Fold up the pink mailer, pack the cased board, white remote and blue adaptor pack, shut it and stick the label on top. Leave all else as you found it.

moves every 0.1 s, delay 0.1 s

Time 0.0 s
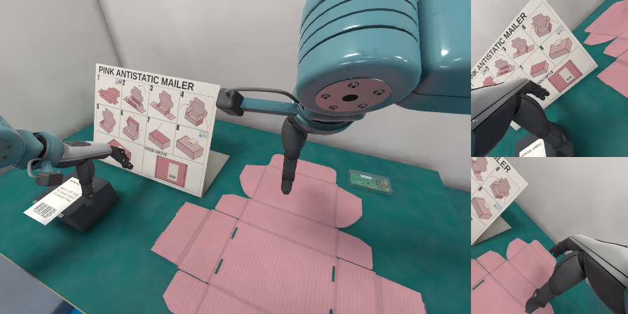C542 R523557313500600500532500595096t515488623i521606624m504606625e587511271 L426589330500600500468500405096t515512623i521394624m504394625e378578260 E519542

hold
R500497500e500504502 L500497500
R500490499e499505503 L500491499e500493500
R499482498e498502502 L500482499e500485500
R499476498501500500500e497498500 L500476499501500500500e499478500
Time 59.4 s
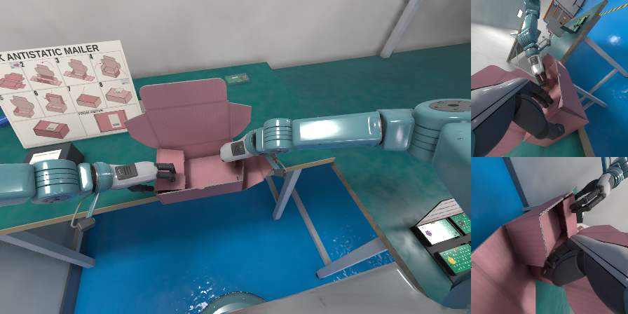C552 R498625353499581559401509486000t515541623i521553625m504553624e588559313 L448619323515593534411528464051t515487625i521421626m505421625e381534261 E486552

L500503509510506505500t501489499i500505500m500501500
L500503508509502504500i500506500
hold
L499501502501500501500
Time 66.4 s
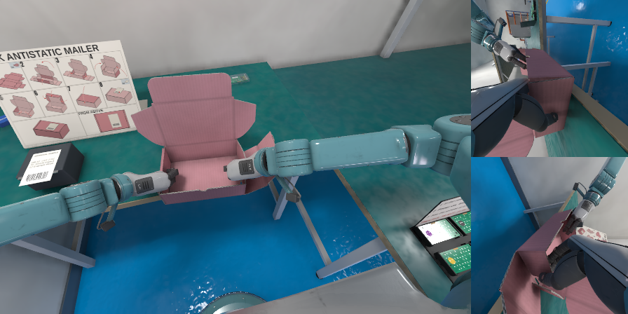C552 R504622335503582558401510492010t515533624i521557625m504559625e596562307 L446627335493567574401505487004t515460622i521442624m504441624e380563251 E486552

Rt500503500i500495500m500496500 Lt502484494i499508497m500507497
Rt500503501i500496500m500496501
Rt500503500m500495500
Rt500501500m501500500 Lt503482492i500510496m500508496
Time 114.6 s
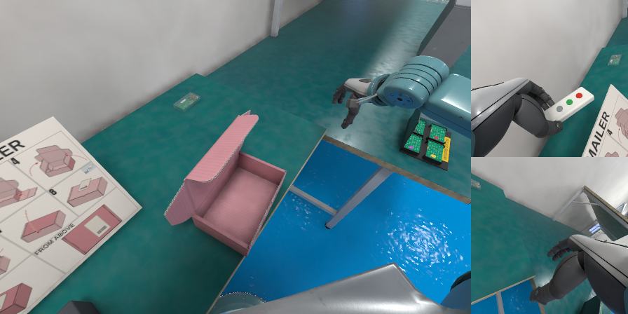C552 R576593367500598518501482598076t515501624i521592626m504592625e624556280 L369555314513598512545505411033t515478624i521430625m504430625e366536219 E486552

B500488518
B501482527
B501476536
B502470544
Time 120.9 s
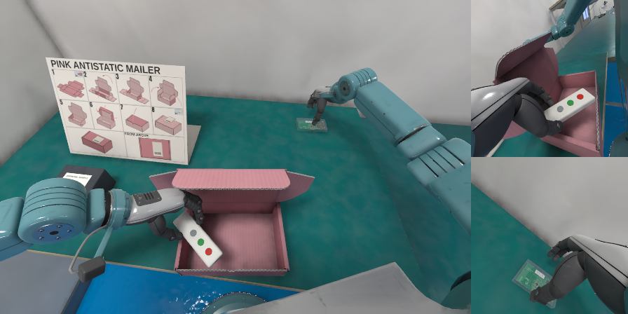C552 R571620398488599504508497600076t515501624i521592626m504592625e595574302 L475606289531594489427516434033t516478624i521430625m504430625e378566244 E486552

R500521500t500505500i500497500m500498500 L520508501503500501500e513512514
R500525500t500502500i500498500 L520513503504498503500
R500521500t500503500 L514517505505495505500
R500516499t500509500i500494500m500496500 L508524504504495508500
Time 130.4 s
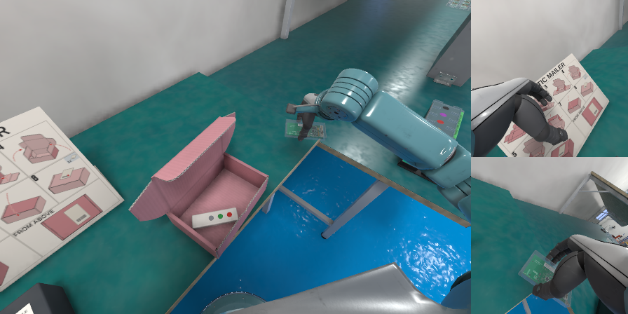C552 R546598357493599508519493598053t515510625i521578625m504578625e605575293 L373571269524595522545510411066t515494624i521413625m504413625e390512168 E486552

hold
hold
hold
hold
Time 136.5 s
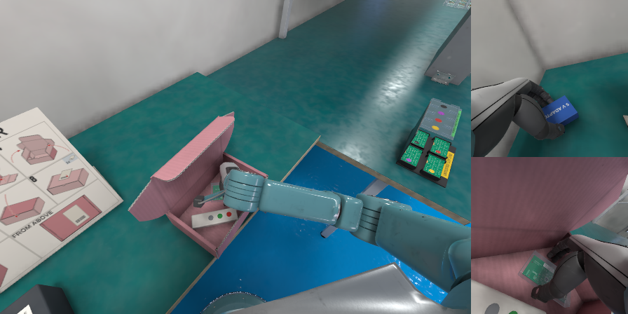C552 R492630325487599502494497600067t515505625i521588625m504588626e571598290 L294631247501595531599503487045t515484624i521424626m504424625e368542201 E486552

R510466497501489499500 L520472490497508501500
R515463499501486499500e520481515 L528468486496511501500
R520464504501485498500 L532465485495512501500e515461469
R524470509502484497500 L534464484495512501500e519463468
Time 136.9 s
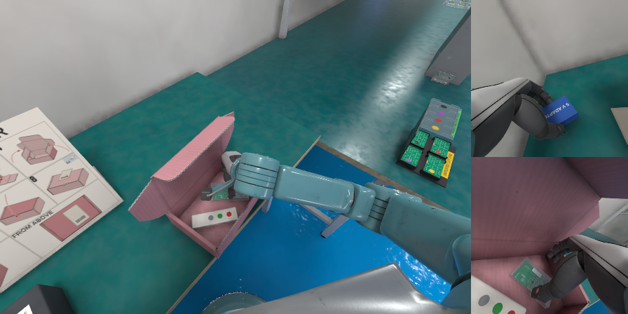C552 R496617324488599502481496598067t515506625i521588625m504588626e576594294 L301620243503596527597504477045t515484624i521424626m504424625e371531193 E486552

R527478513503484495500 L536464484495513500500
R526484514504484495500 L537463484496514501500
R524489514505483495500t500497500i500503500m500504500 L538464486496514501500
R522493513506483495500t500493500i500507500m500508500 L539465488497514501500
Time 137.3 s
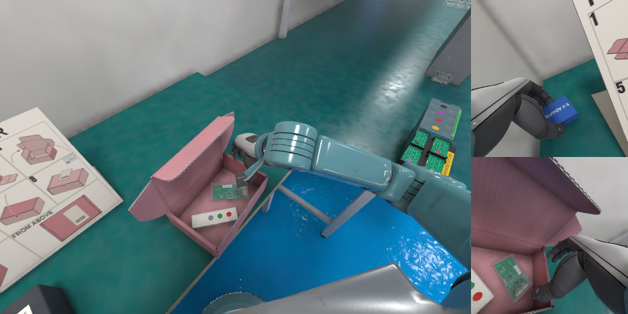C552 R506606329493600504459493591067t515506625i521588625m504588626e589584298 L315605236505598520591504460045t515484624i521424626m504424625e379516180 E486552

R521495513507483495500i500507500 L540467492498514501500
R519496512507484495500 L542471502500514500500
R517496512507484495500 L543476514502513499500
R515496512507483495500 L541481526503512499500
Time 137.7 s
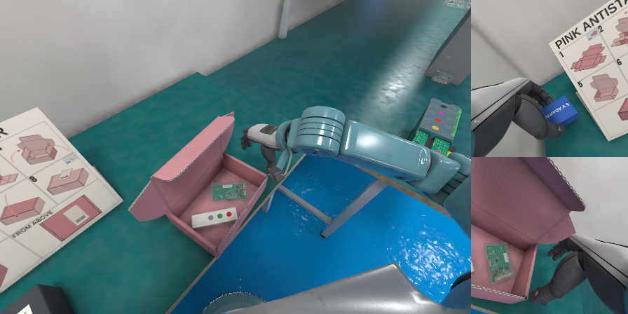C552 R515604335499599513437489577081t515499625i521595626m504595626e601575296 L331591233506599515582504443045t515484624i521424626m504424625e392509167 E486552

R514496512508483495500 L538485533504511498500
R513496512508483496500 L536487537504511498500
R512496512507483496500 L535488538504510498500
R512496513507483495500 L535487538503510498500
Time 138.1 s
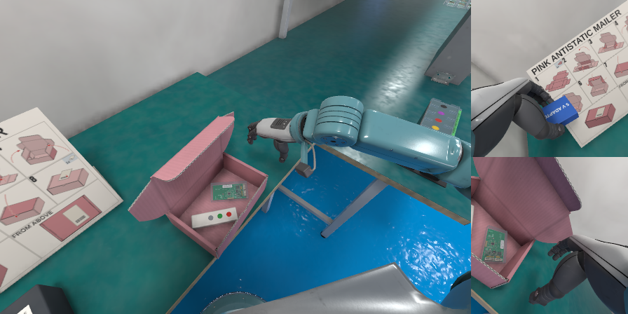C552 R521602340501597524419487558082t515498624i521595625m504595625e609568294 L348584245510598519572506430045t515484624i521424626m504424625e396506165 E486552

R511495513507483496500 L535486537503510498500
R510494513508483496500 L535484536503510498500
R510495512508483496500 L535483535503510498500
R509495513508483497500 L535483535502511498500
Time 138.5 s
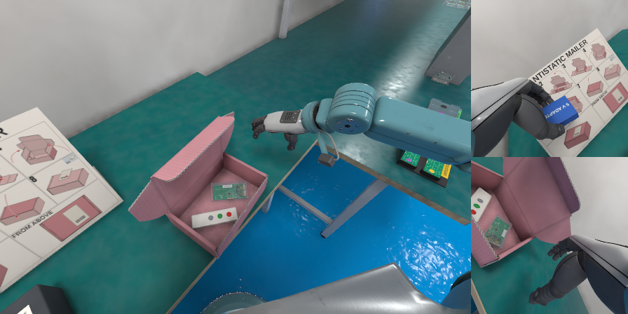C552 R526600346500594534407487535082t515498624i521595625m504595625e614562292 L362578260515597521561507421045t515484624i521424626m504424625e393503170 E486552

R509495513508485498500 L533484533502510498500
R506496508505490498500 L522490521502506499500
R502498503502496499500
L501499501
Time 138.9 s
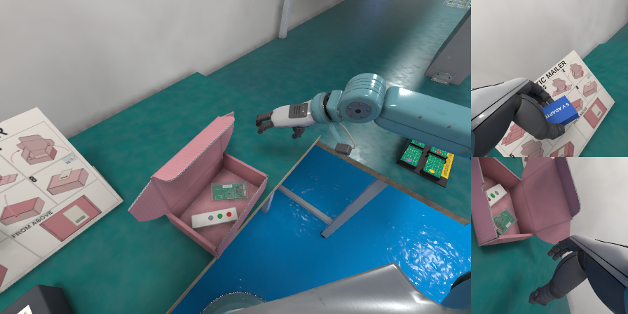C552 R529598351495590543402488514082t515498624i521595625m504595625e616558291 L375572273519596521551508414045t515484624i521424626m504424625e389503174 E486552

hold
L500500500
B499498502
B497492509
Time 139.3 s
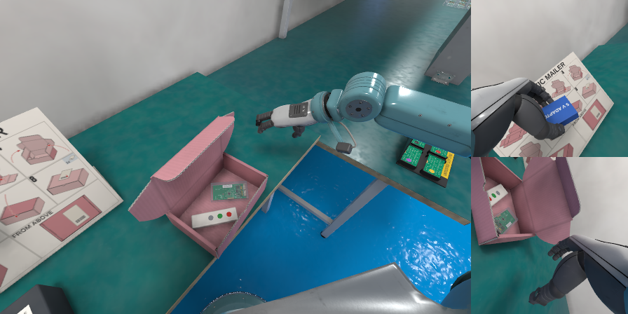C552 R529597351495590543402488513082t515498624i521595625m504595625e616558291 L375572273520596521550509414045t515484624i521424626m504424625e389503175 E486552

B494483518
B490474527
B487466536
B485458544
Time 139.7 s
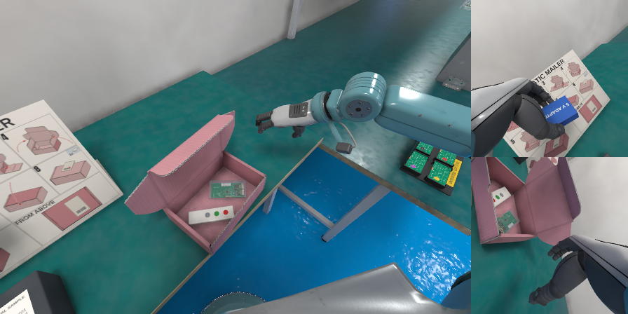C552 R529598351495590543402488513082t515498624i521595625m504595625e615558290 L376572273520596521550509414045t515484624i521424626m504424625e386503176 E486552

B483452551
B481447557
B480442562
B479438565
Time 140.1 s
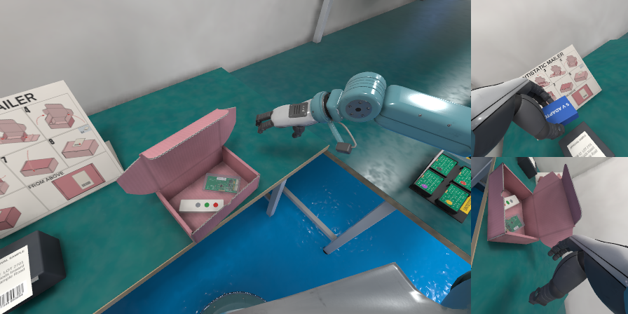C552 R529597351495590543402488513082t515498624i521595625m504595625e614558289 L375572273520596522550509414045t515484624i521424626m504424625e385504178 E486552

B478436567
B478436568
B479437568
B479438566
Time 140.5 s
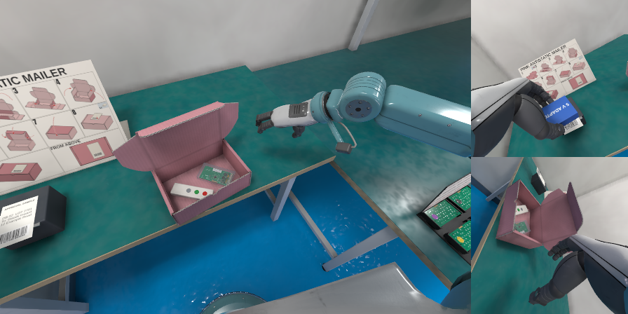C552 R529597351495590543402488513082t515498624i521595625m504595625e614558289 L375572273520596522551509414045t515484624i521424626m504424625e384504178 E486552

L500500501499500500500 B480441562
B481446558
B483451552
B485457546
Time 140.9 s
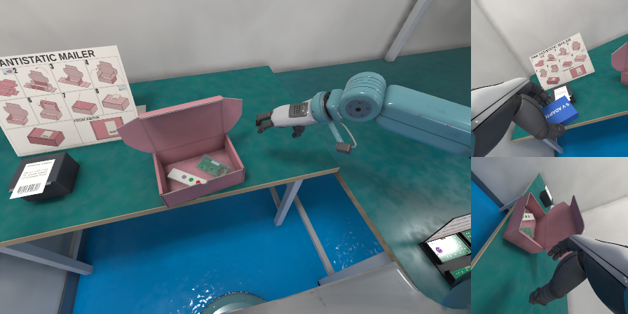C552 R529597351495590543402488513082t515498624i521595625m504595625e614558290 L375572273519596521551509414045t515484624i521424626m504424625e385503178 E486552

B487464538
B490473530
B493481521
B496490511
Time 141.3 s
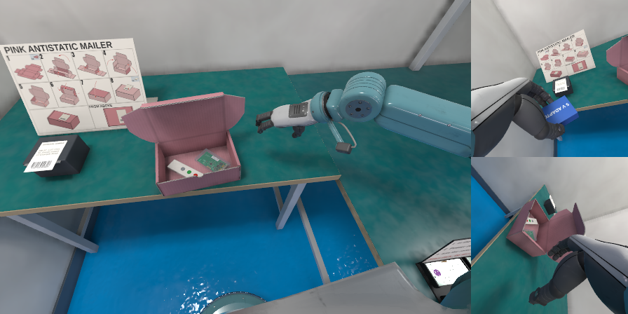C552 R529597351495590543402488513082t515498624i521595625m504595625e615558291 L375572273519596521551509414045t515484624i521424626m504424625e387503176 E486552

Lt502486498i499509498
hold
hold
hold
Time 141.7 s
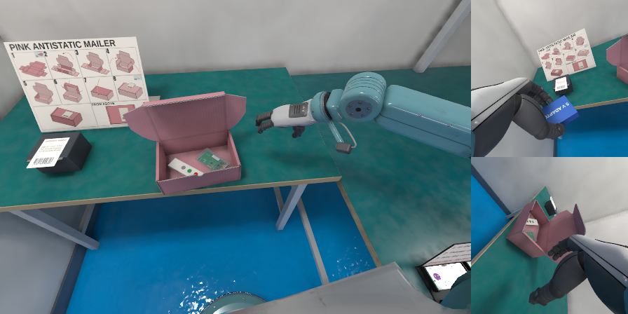C552 R529597351495590543402488513082t515498624i521595625m504595625e616558291 L376572273520596521551508414045t516484624i521424625m504424625e389503175 E486552

hold
L512507514500507500500
L524515527500513499500
L531519534499516499500
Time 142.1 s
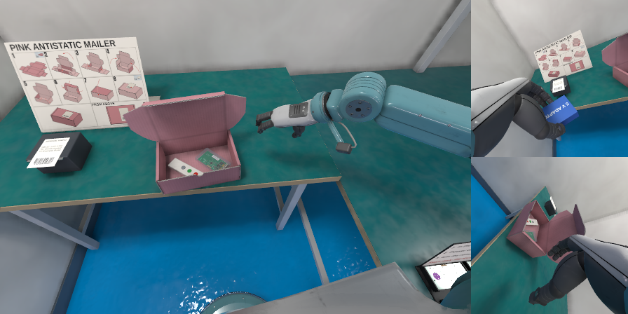C552 R529597351495590543402488513082t515498624i521595625m504595625e616558292 L379574277521596520545508411045t516484624i521424625m504424625e387504176 E486552

L531519534500516499500
L532518533500515499500
L532517533500514500500
L533516533501513500500
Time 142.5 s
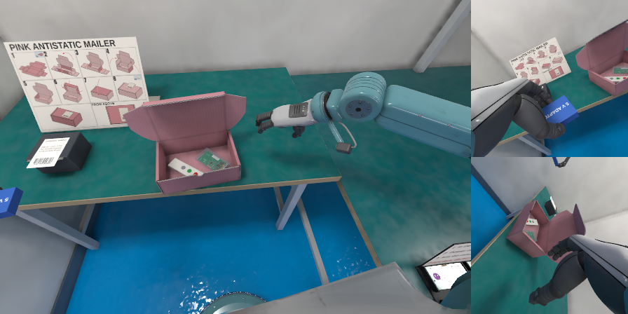C552 R529597351495590543402488513082t515498624i521595625m504595625e616558291 L392581290526596513524507403045t516484624i521424625m504424625e375516190 E486552

L534515533501512500500
L534515532501511500500t500486498
L535515531501510500500
L536514531502510500500
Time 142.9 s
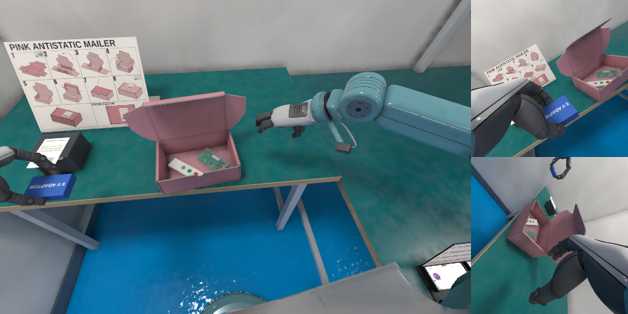C552 R529597351495590543402488513082t515498624i521595625m504595625e616558291 L406588304528596509507508401045t516484624i521424625m504424625e367539205 E486552

L537514530502509500500e508546542
L537514530501508500500e512538543
L537513529501507501500
L538513528502507501500
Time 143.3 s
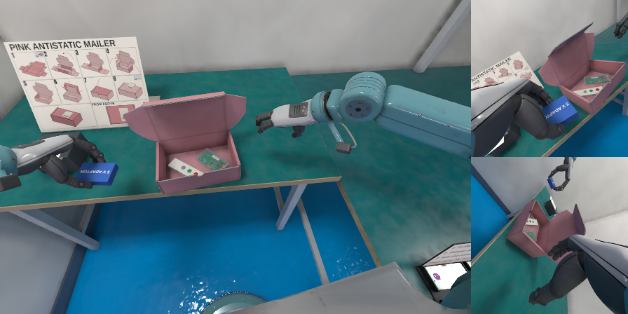C552 R529597351495590543402488513082t515498624i521595625m504595625e616559291 L421594317529596507495509401045t516484624i521424625m504424625e370560223 E486552

L539513527502506500500
L539513527502505500500
L539513526502504501500
L540514525502504501500
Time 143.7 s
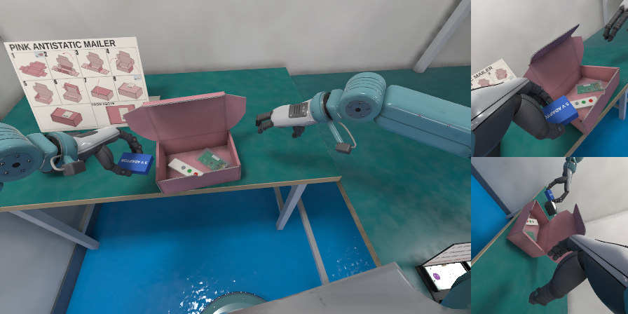C552 R529598351495590543402488513082t515498624i521595625m504595625e616558291 L437600328528596507486512402045t516484624i521424625m504424625e379572240 E486552

L540514524501504500500
L541515523501504500500
L541516522501504501500
L541517522500504501500
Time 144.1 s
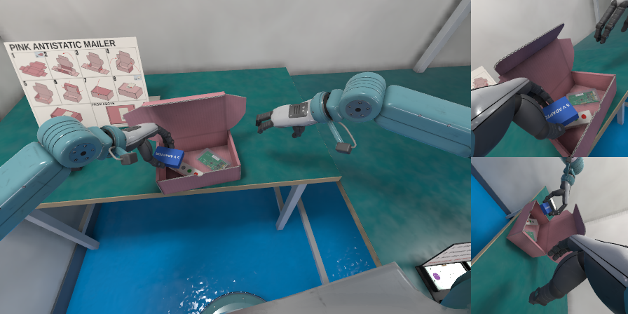C552 R529598351495590543402488513082t515498624i521595625m504595625e616558291 L454606338528596506480512403045t516484624i521425625m504424625e391579253 E486552

L540518521499504501500t499486498m501505498
L539521519498505501500t499486498m501509498
L537522517498506501500e531501523
L532521514497506501500
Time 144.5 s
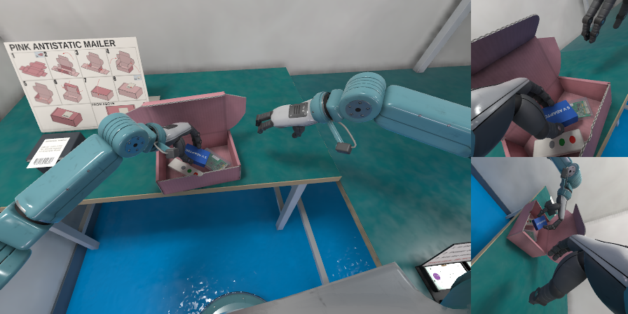C552 R529598351495590543402488513082t515498624i521595625m504595625e616558291 L471614347527596502473510404042t515482624i521428625m504423626e405582265 E486552

L525519511497506501500
L516519507498505501500
L509518503
L503514501
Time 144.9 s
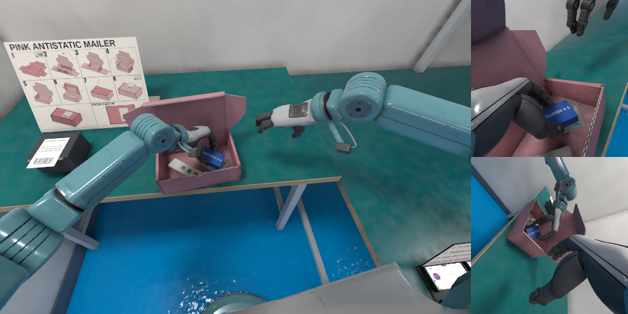C552 R529598351495590543402488513082t515498624i521595625m504595625e616558291 L480623351525597496466505406042t515482624i521428625m504423626e415582272 E486552

L500510500500500500500
L500507500
L500506499t500490499i500504500m500507498
Lt500496499i500501500m500502499
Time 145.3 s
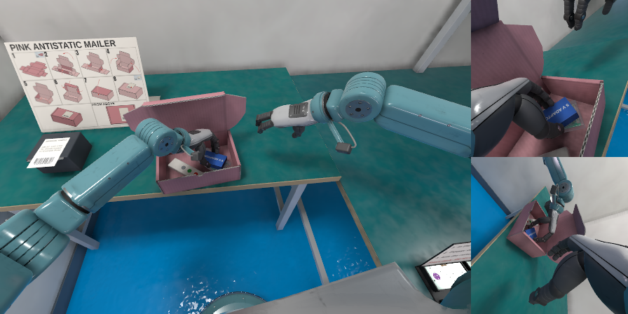C552 R529597351495590543402488513082t515498624i521595625m504595625e616558292 L481625351526597497466506406042t515483625i521429624m504423626e417583272 E486552

Lt500501500i500499500m500499500
Li500498500m500498500
Lt500501500i500497500m500498500
Lt500502500i500496501m500497500
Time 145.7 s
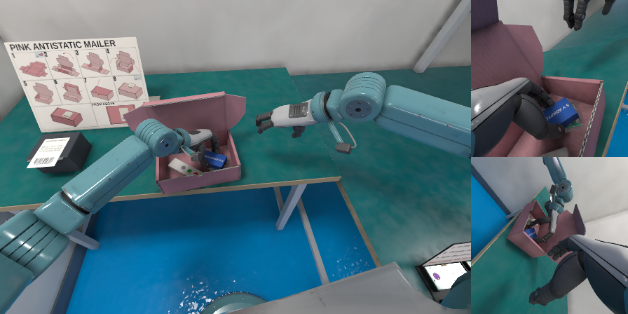C552 R529598351495590543402488513082t515498624i521595625m504595625e616558292 L481625351526597498466507406045t515485625i521428624m504422626e417583271 E486552

Lt500505500i500491501m500495500
Lt500506500i500487501m500495500
Lt500504500i500486501m500497500
Li500489501
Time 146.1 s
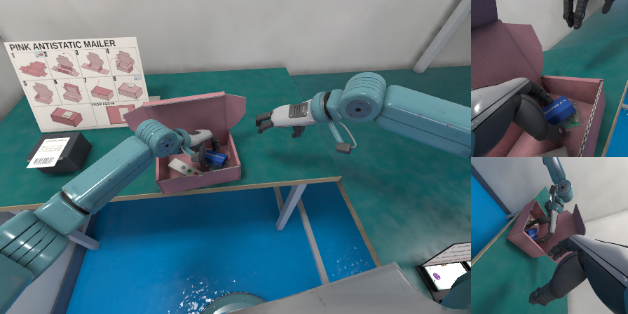C552 R529598351495590543402488513082t515498624i521595625m504595625e616558291 L481626351526597497466506406057t515489625i521419625m504416626e417583271 E486552

Lm500501499
Li500501500
Li500505500
Lt500499500
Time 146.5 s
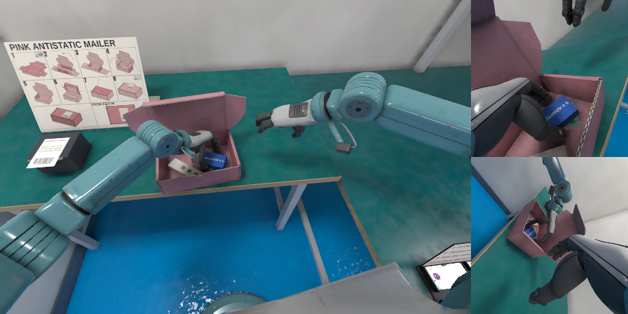C552 R529597351495590543402488513082t515498624i521595625m504595625e616558291 L481626351525597496466506406061t515490624i521412626m504417625e417583271 E486552

hold
hold
hold
R497500501502497499500 L499489499
R493499503504494499500 L497478498500501501500
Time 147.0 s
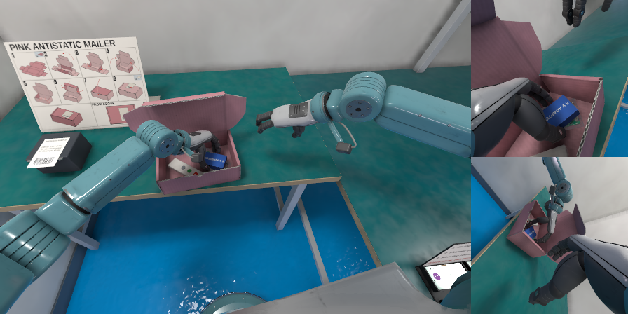C552 R529597351495590543402488513082t515498624i521595625m504595625e616558291 L481626350525597496466505406058t515490624i521416626m504417625e417583271 E486552

R492499503504492498500 L490475496504505503500
R492499503504492498500 L483480494508510506500
R492499503505492499500 L480484493510513507500
R492499503505492499500 L481488493510513508500t500503500i500497500m500497501
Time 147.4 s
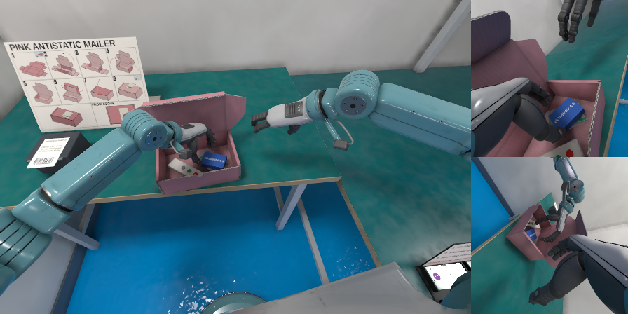C552 R525597353492587548400490501082t515498624i521595625m504595625e614559293 L476617349519598502457510411058t515490625i521416626m504417625e411580271 E486552

R493499504505492499500 L483490494510513508500t500509500i500491500m500491501
R493499504504492499500 L484491495510513508500t500512500i500489500m500489500
R492499504505492499500 L484491496510513508500
R492499503505492499500 L484491496510513508500
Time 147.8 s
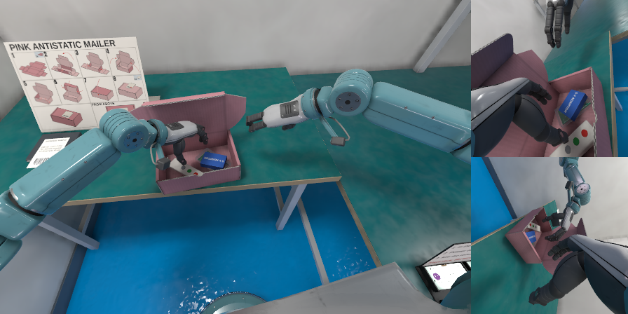C552 R522596354487584553401492489082t515498624i521595625m504595625e612560295 L468612347509599514439517422076t515499625i521407626m504408626e403577267 E486552

R493499503505493499500 L484491496510513508500m500498500
R493499504505493500500 L485491496510513507500
R492499504505492500500 L485491497510514507500
R492499503504492500500 L485491498511514507500e484488493
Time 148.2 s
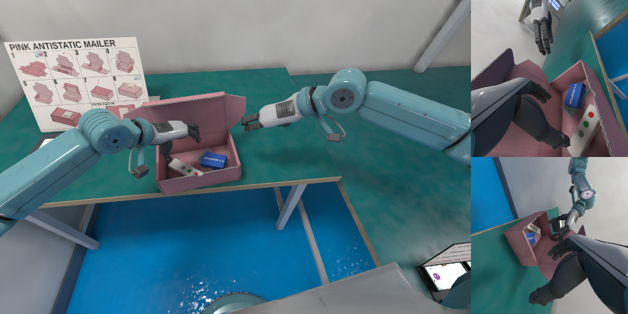C552 R519596356482580557403494478082t515498624i521595625m504595625e610561297 L461608346502596528424520438082t515502624i521405626m504405625e396574264 E486552

R493499503504492500500 L485492498511513507500
R493499504505493500500 L485493497510513507500
R493499504505493501500 L485493497510513507500
R492499504505492501500 L485492498511513507500
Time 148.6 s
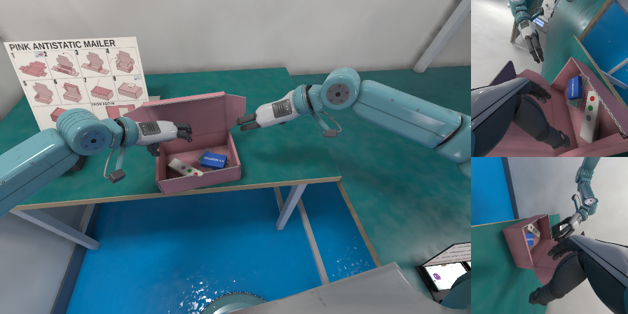C552 R515595358475576560406496467082t515498624i521595625m504595625e608562298 L455605345499591542411519458082t515502624i521405626m504405625e390569261 E486552

R493500504505492501500 L485492498511514506500
R493499504505493501500 L484493499511514506500
R493499503504493501500 L483493499511513506500
R492499503505492501500 L483493499511513506500
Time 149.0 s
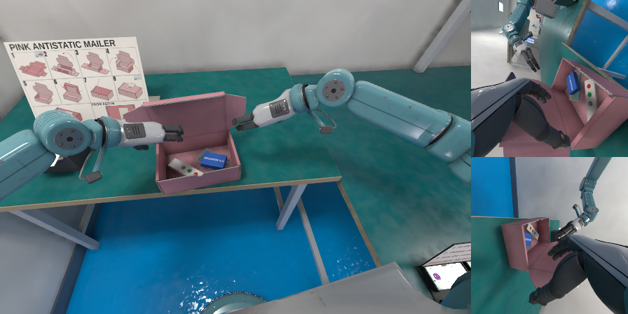C552 R512595359468571562410497456082t515498624i521595625m504595625e605564300 L448601345501583556404516479082t515502624i521405626m504405625e385567257 E486552

R493499504505492501500 L483492498511514506500
R493500504504493501500 L482492499511514506500
R493500504504493502500 L481492499511513506500
R493499504504493502500 L480493499512513505500
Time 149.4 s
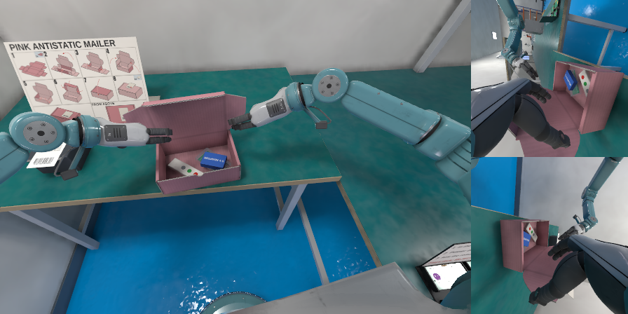C552 R509594361459567562416499446082t515498624i521595625m504595625e603566301 L441597345507573568400509500082t515502624i521405626m504405625e381565252 E486552

R493499504505493502500 L478492499512514505500
R493499504504493502500 L479492499511513505500
R495500502502495501500 L486495500507508503500
L495498500
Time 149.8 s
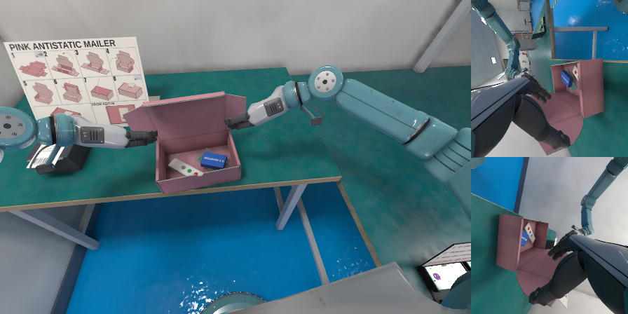C552 R505594362451562561422500438082t515498624i521595625m504595625e599568303 L433594345515563577402501519082t515502624i521405626m504405625e380566248 E486552

L500499500501500501500
hold
hold
R501500500 L501500501 B500501500
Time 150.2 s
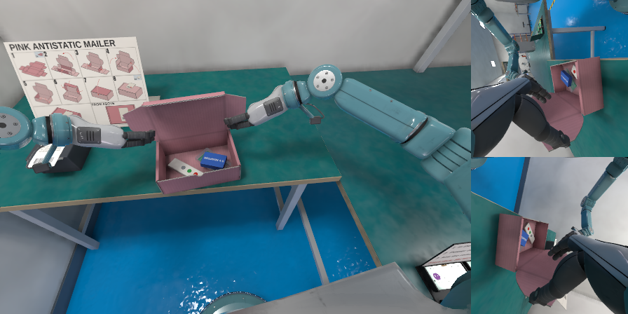C552 R505594362451562561422500437082t515498624i521595625m504595625e599568303 L433593345515561577402500519082t515502624i521405626m504405625e379566248 E486552

R504500501 L503500501 B500503500
R506500502 L506500502 B500506500
R508501503 L508500503 B499508500
R510501504 L510500504 B499511500
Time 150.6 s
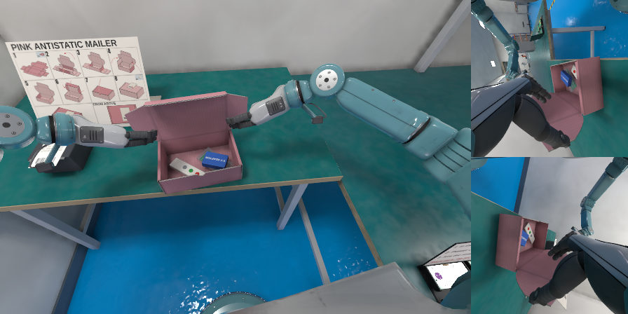C552 R507594363451562561422500437082t515498624i521595625m504595625e600568303 L434593345515562577402500519082t515502624i521405626m504405625e380566249 E486552

R513500505 L512500504 B499513500
R513499505e506495498 L513500505 B499514500
R513500505 L514501505 B498514500
R514500505 L514500505e504498509 B498514500
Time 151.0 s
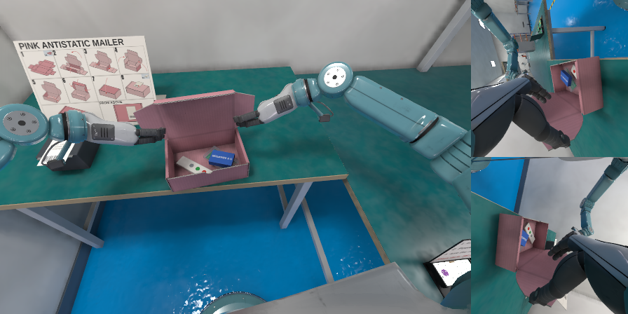C552 R512594365451562561422500437082t515498624i521595625m504595625e602567302 L439594347515561577402500519082t515502624i521405626m504405625e382566252 E486552

R514500505 L514500504 B499513500
R512500505 L512500505 B499512500
R510501504 L510500504 B499510500
R508500503 L508500503 B499508500
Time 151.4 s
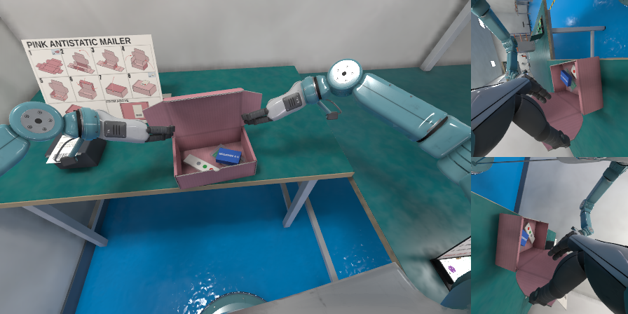C552 R518594367451562561422500437082t515498624i521595625m504595625e604566300 L445593349515562577402500519082t515502624i521405626m504405625e384566255 E486552

R506499502 L506500502 B499505500
R503500501 B500503500
hold
hold
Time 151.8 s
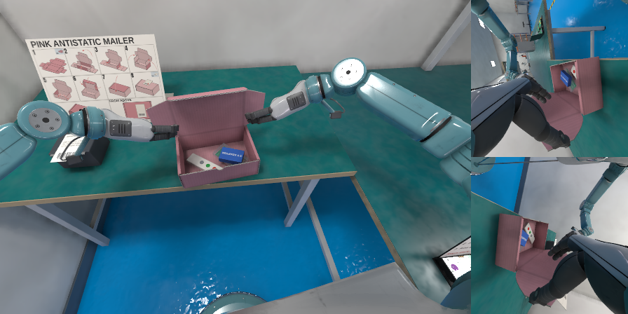C552 R519593368451562561422500438082t515498624i521595625m504595625e604566300 L447594350515562577402500519082t515502624i521405626m504405625e385566256 E486552

hold
R494500524 L494500524
R489500545t500502500i500498500m500498500 L489500544t500498500i500502500m500503500
R488500538500497500500t501503500m500499500 L493501537499503500500t500497500i500501500m500501500
